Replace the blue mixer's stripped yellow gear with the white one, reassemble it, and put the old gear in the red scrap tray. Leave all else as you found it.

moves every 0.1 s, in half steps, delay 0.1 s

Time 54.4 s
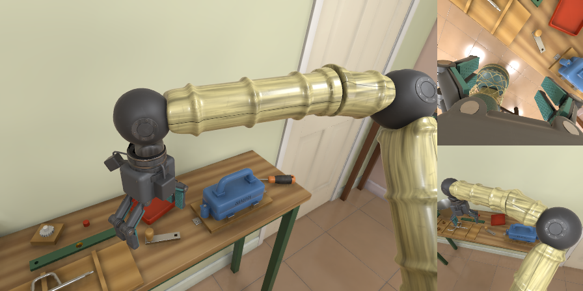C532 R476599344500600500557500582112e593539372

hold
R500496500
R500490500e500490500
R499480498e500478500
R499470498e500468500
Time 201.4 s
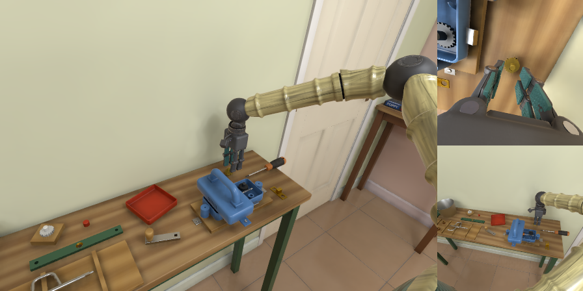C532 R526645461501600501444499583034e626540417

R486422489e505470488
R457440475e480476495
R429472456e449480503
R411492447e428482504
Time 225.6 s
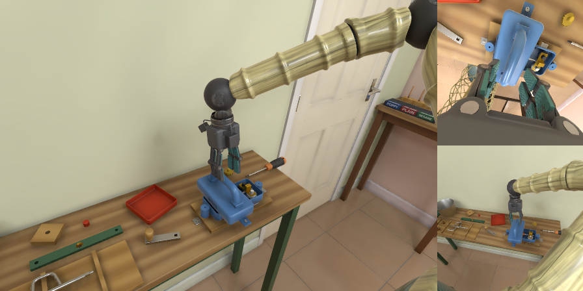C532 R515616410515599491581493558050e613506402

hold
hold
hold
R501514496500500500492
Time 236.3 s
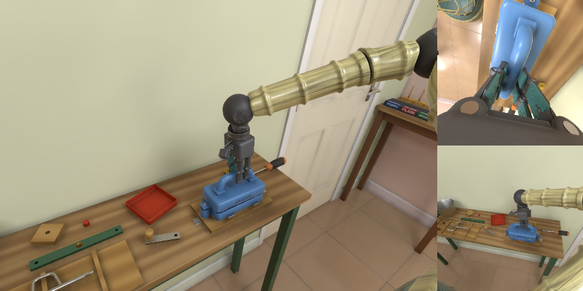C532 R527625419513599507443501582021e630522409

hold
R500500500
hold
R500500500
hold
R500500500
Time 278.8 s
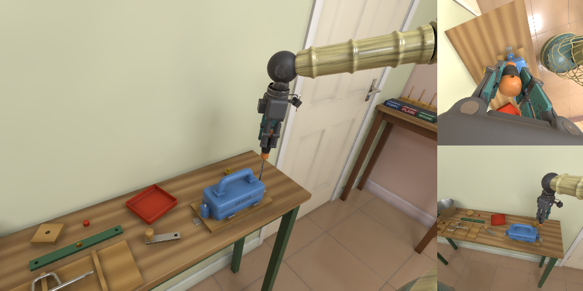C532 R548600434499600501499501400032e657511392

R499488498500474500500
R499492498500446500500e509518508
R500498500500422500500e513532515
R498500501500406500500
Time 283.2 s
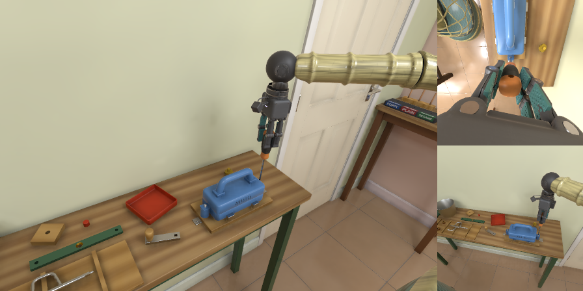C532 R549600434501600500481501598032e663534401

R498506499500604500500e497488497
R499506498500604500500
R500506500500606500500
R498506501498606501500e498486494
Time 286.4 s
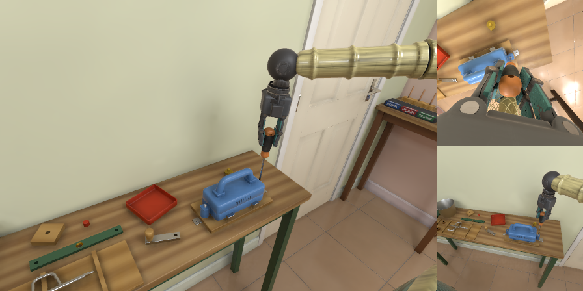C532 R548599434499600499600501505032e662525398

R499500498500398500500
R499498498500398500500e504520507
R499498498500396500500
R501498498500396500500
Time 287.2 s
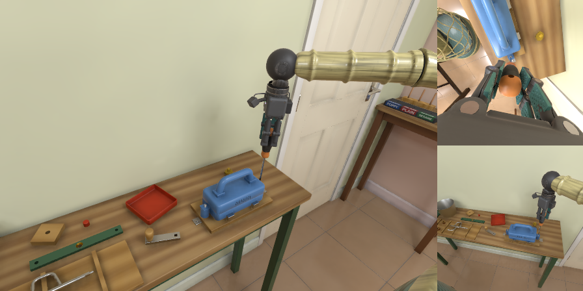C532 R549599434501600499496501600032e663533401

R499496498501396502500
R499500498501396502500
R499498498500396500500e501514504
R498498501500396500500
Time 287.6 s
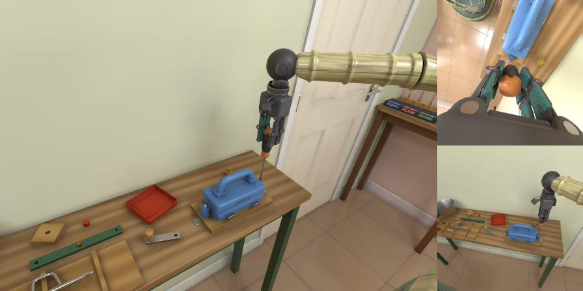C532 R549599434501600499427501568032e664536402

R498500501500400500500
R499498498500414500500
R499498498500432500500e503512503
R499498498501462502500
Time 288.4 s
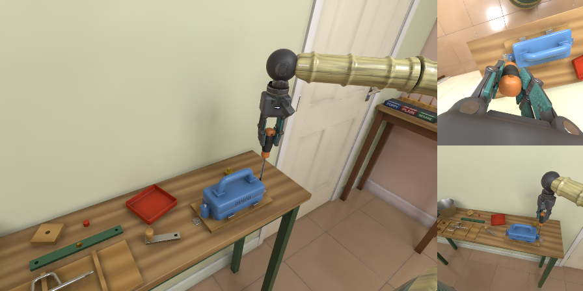C532 R549599434501600501400501494032e664539403

R500502500
R500508500
R499510498
R499508498500504500500
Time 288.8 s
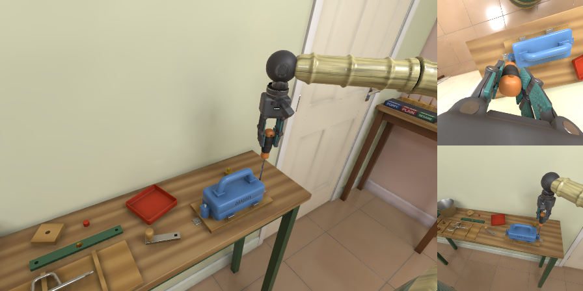C532 R549600434501600501400501495032e664540403

R501506498499526498500
R499506498499554498500
R499506498499580498500e496492499
R499506498499596498500
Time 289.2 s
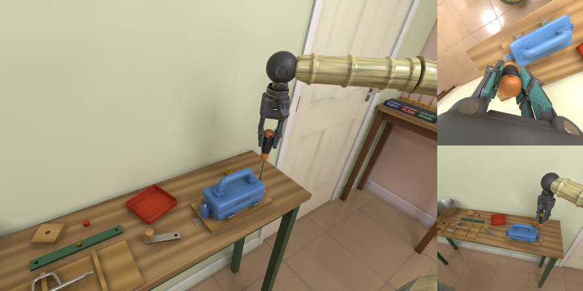C532 R549601434501600501402501522032e664539403

R500506500498604499500e498492499
R500506500498604499500
R499506498499604498500
R499506498499604498500e499490498
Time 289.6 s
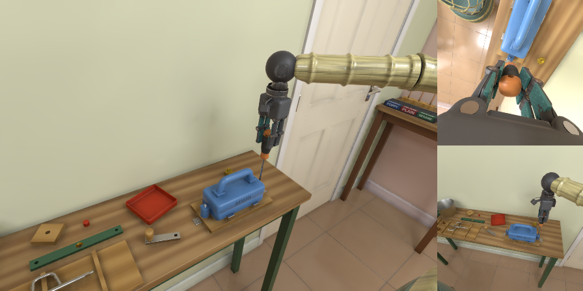C532 R549601434501600500444501583032e663536402

R499506498499606498500
R500506500498602501500
R500500500500482500500e501506502
hold
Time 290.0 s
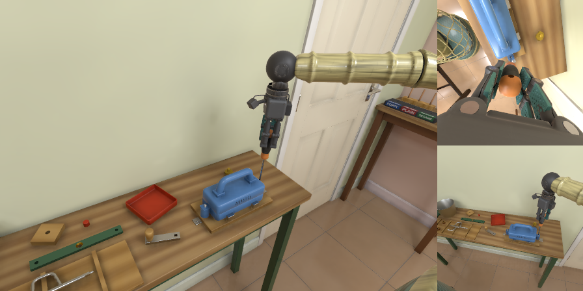C532 R549600434501600499507501600032e663533401

hold
hold
hold
R498484499
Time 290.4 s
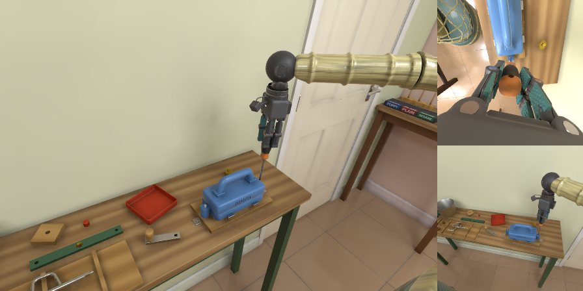C532 R549601434501600499481501598032e663535402

R498468499
R498452492
R496446478500496500500
R490456451500478500500
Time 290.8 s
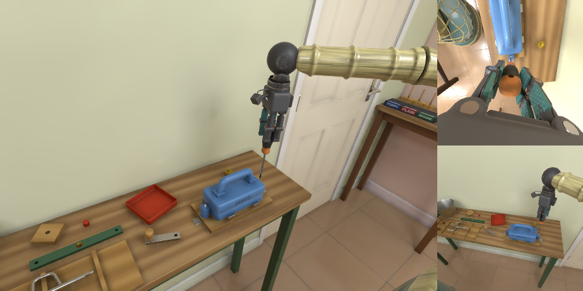C532 R548593433501600499481501598032e663533401

R483476428500454500500
R467488424500426500500e483496507
R451492431498404501500
R435498442498396501500
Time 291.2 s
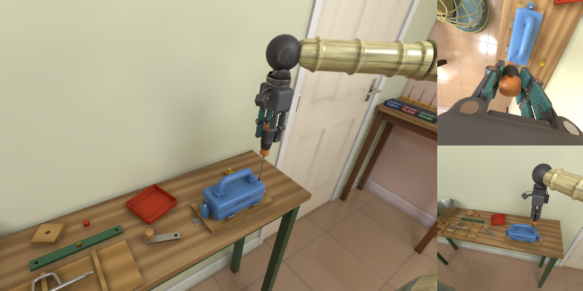C532 R543588419501600500442500581032e662530400

R428500446501392502500e440484522
R427498449501394502500e436488523
R427500451501394502500e433488522
R426500453500394500500e430490523
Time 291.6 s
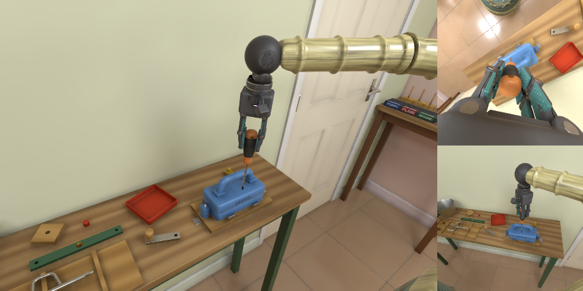C532 R528588408501600501401501515032e649526405

R423502458500392500500e426496524
R420504476500394500500e421500523
R417506493500394500500e419508524
R427510507500396500500e431516522
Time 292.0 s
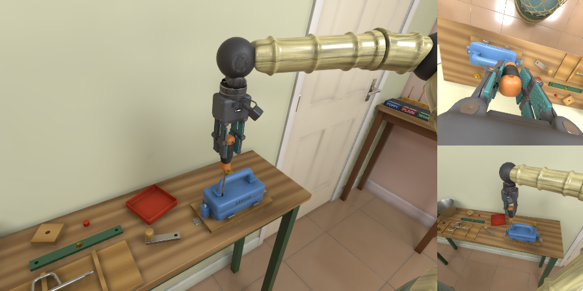C532 R511588401500600502421502439032e633524409

R443516511500400500500e447522520
R469518507500416500500e469524515
R488520501500438500500
R498514501500466500500
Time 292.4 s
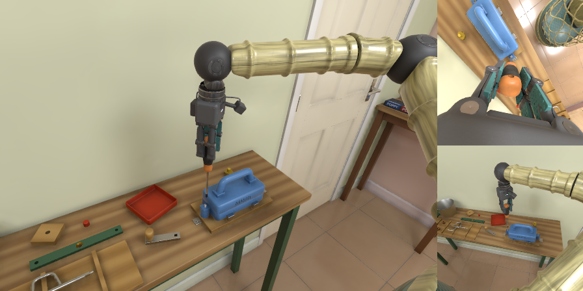C532 R501592402500600502477502403032e620528414

hold
hold
R499498498500500500500
R499500498
R499508498501500502500
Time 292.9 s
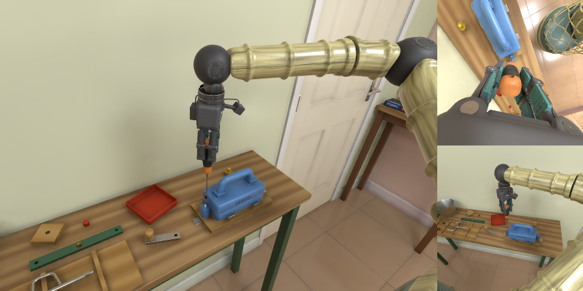C532 R501594402500600502487502401032e620530414

R501516498
R501520498
R501518498
R501510498
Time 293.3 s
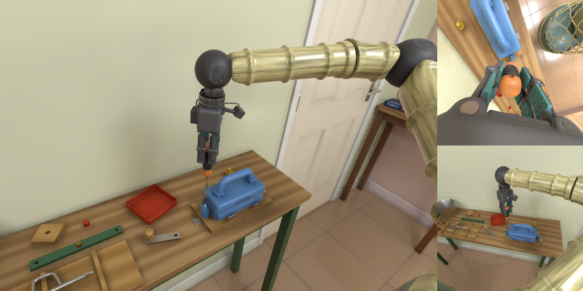C532 R501597402499600502487502401032e620531415

hold
R500498500
hold
hold
hold
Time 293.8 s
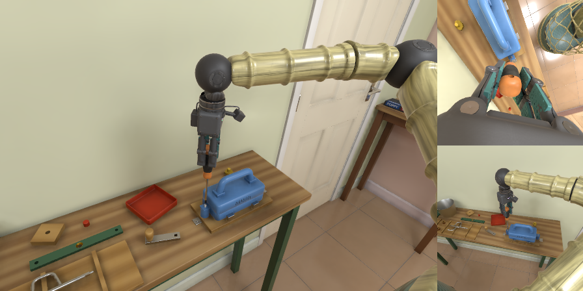C532 R501598402499600502487502401032e621532415

hold
R500500500
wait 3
R499500498
R499502498
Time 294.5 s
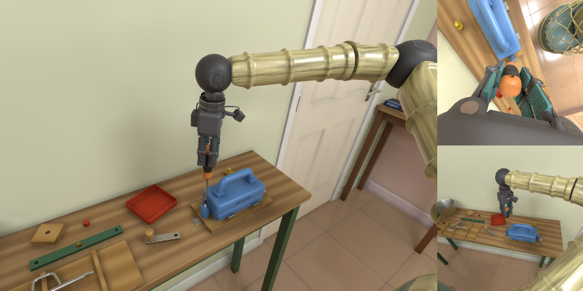C532 R501598402499600502487502401032e621532415

R499504498
R499504498
R499498498
hold
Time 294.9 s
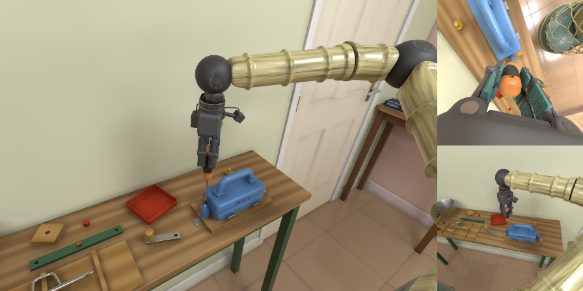C532 R501599402499600502487502401032e621532415

hold
hold
R500498500
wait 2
R499502498
R499506498
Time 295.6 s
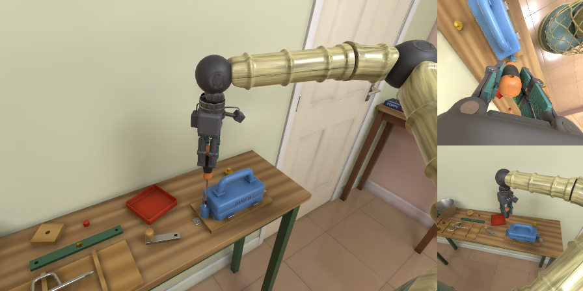C532 R501599402499600502487502401032e621532415

R499508498500522500500
R500508500498552501500
R500508500498578501500e498486494
R499508498500596500500e496486495
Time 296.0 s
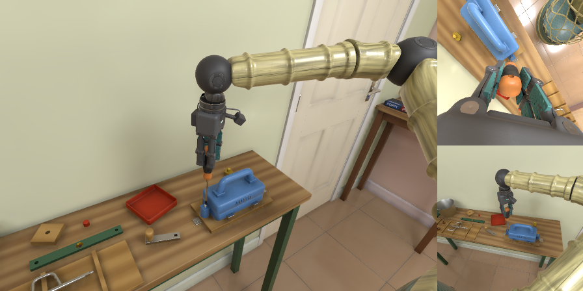C532 R502599402499600502462502407032e621530414

R499508498500604500500e496482493
R498508499500606500500e493476492
R498508499500606500500e495474489
R499508498500606500500e495474489
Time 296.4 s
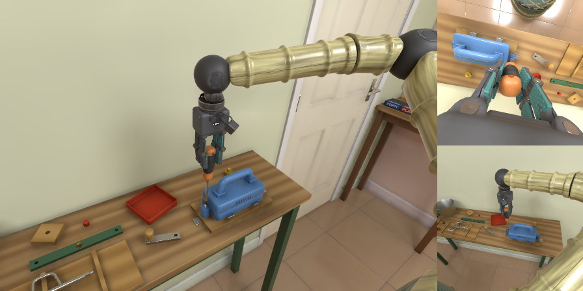C532 R501599402501600502409502459032e619525412

R499508498500608500500e497474488
R499508498502608499500e494472487
R498508499502606499500e492472486
R498508501502606499500e494470485
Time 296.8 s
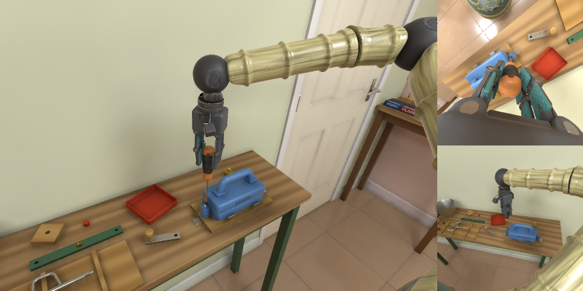C532 R502599402502600500407502537032e618519410

R498508501502608499500e493468483
R498508501502610499500e492466481
R499506498500604500500e490464480
R499504498499588498500
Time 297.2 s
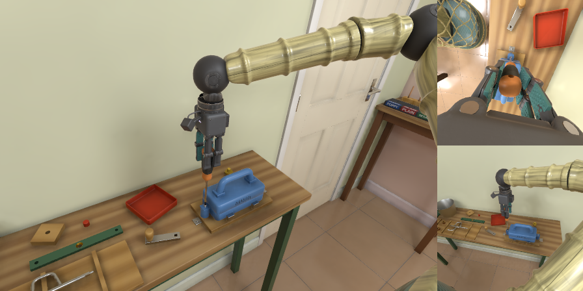C532 R501599402501600499463501593032e617512406

R498504499499564498500e492478488
R498504499499532498500
hold
hold
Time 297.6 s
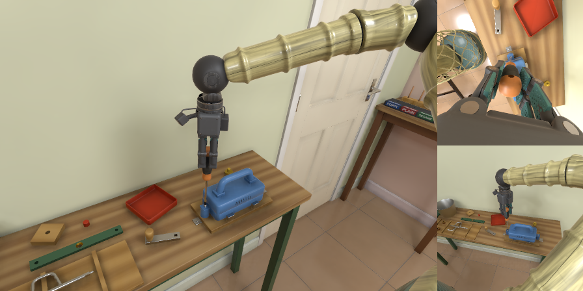C532 R501599402501600499500501600032e615507403

R502506499
R500506500500504500500
R500508500500528500500
R500508500500558500500e495482489
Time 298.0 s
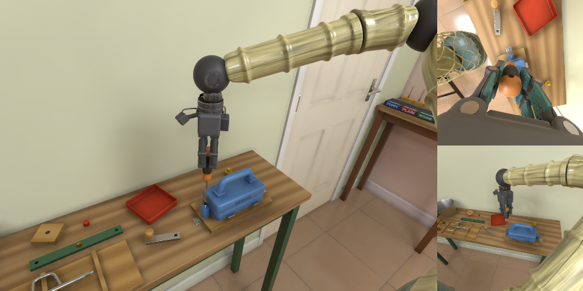C532 R501599402501600499505501600032e615507403

R500508500500584500500e491472482
R498508501500600500500e486462473
R498508499499608498500e480454468
R498508499500612500500e479452464
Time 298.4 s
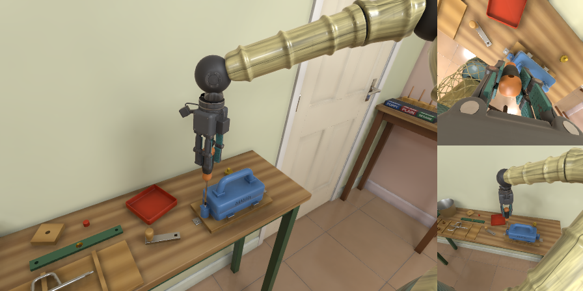C532 R501599402500600498564502577032e614501399

R498508499500612500500e476448459
R498508501500612500500e472448454
R498508501500612500500e467446451
R498508499502610499500e461444445
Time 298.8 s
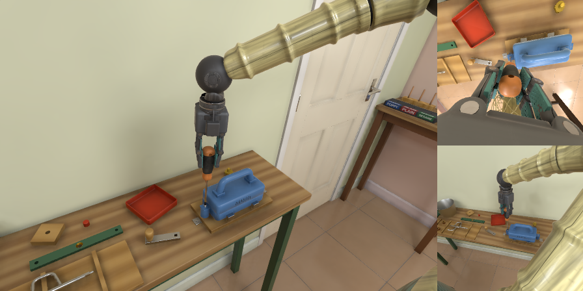C532 R501599402499600498600501503032e609490390

R498508499502610499500e455442438
R498508501502612499500e449442432
R500510500502612499500e441442428
R500510500504608499500e434446426
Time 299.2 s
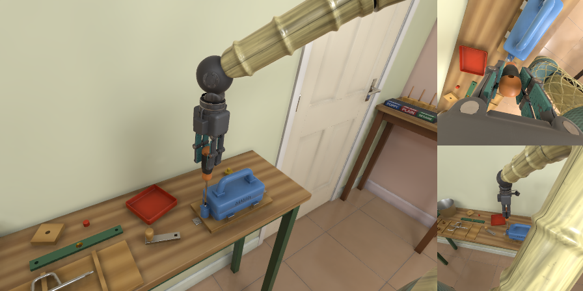C532 R501599402497600499570501428032e600478378

R500510500503594497500e436456431
R500510500503574497500e443468442
R500510500501542498500e462482463
Re477492484
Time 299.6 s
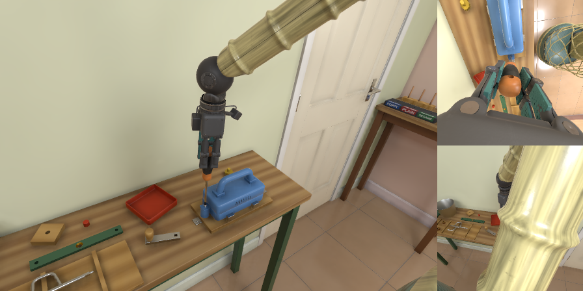C532 R501599402497600501514501401032e590469365

hold
hold
R500498500
R498490501501494498500
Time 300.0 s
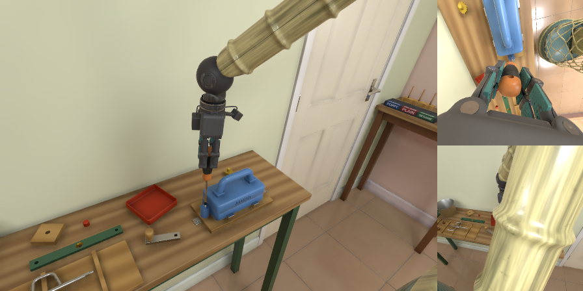C532 R501599402497600501511501401032e588468363

R498488501502472499500e517508516
R498492499500446500500e537520539
R501498498500422500500e548534557
R500500500498404501500
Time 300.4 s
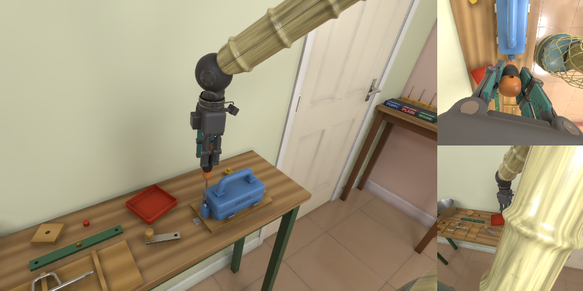C532 R501597402498600501539502408032e592469366

R499500498498398501500e554552570
R499500498501398502500
R499500498501398502500e545554562
R499500498500396500500
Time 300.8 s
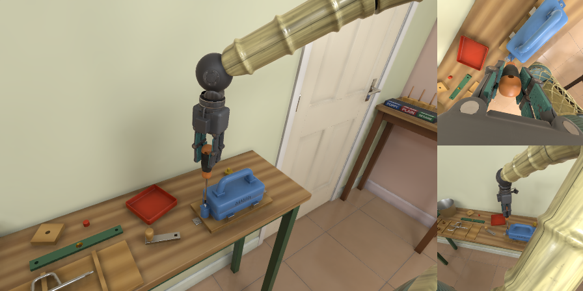C532 R501598402498600500592502461032e603479380

R500500500500396500500e533556555
R499500498498398501500
R501498498498398501500e526554545
R501498498500398500500
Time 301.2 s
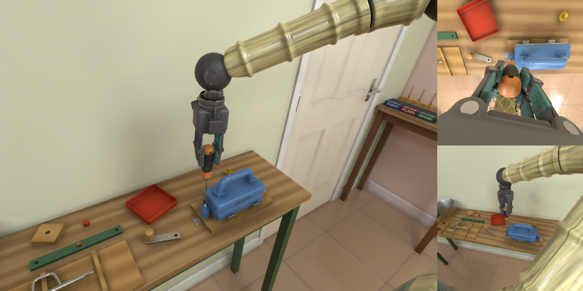C532 R501598402499600498593502537032e610491392

R502500499500398500500e519548536
R500500500501396502500
R500500500501396502500e513544530
R500500500500396500500
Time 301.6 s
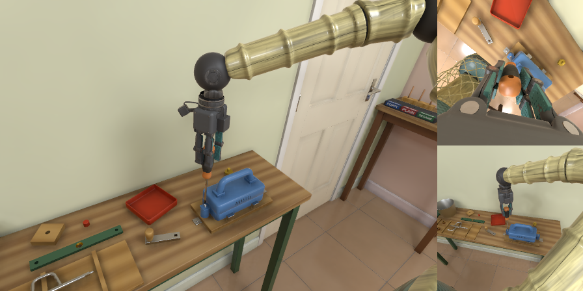C532 R501598402500600498540501592032e615502399

R499500498500398500500e507540525
R499498498500396500500
R502500499500396500500e509538522
R500500500501396502500
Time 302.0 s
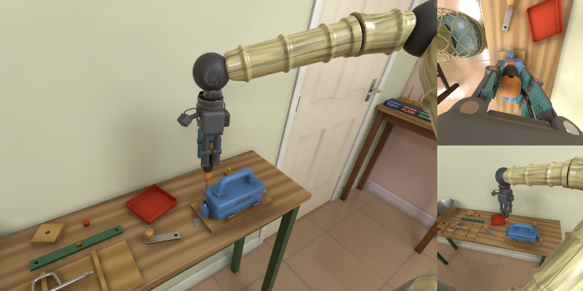C532 R501598402502600500464501593032e616510405

R500500500501398502500e509534518
R500498500500398500500
R500498500500396500500e505532515
R498500499500400500500
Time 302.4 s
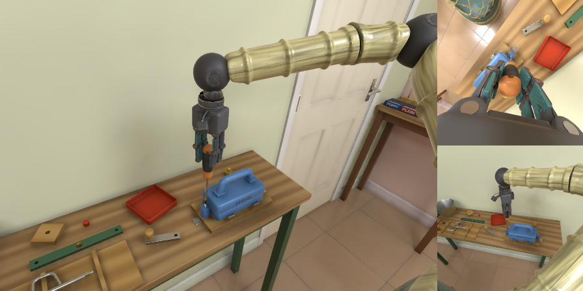C532 R502598402502600501409501541032e618517409

R500500500500414500500e506528513
R499498498500432500500
R499500498500462500500
R499500498500488500500
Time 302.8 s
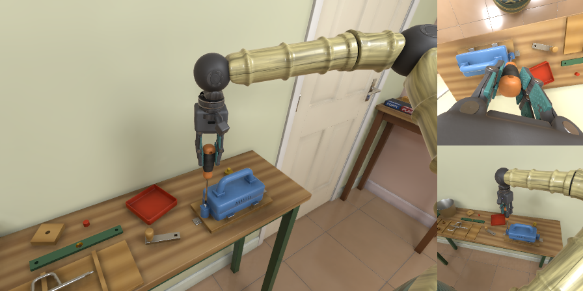C532 R501598402501600502401501484032e619523411

hold
hold
R500504500
R498508499
R498510499
